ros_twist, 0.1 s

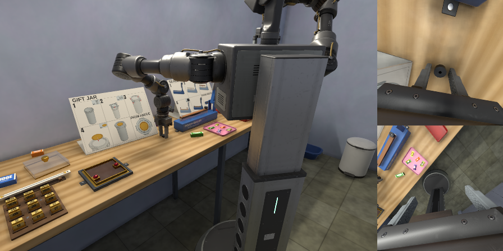R 353 -157 478, 0 0 -100, 0 -100 0, 110. L 399 394 14, 0 0 -100, -83 -56 0, 40. Base. Camera -757 459 563, 91 -17 -39, -18 -98 1

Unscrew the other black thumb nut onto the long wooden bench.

right_twist: {linear: {x: 0.000, y: 0.000, z: 0.000}, angular: {x: 0.00, y: 0.00, z: 0.00}}
right_gripper: {position: 0.110}
left_twist: {linear: {x: 0.002, y: 0.000, z: 0.048}, angular: {x: 0.00, y: 0.00, z: 0.00}}
left_gripper: {position: 0.040}
cmd_vel: {linear: {x: 0.000, y: 0.000}, angular: {z: 0.00}}
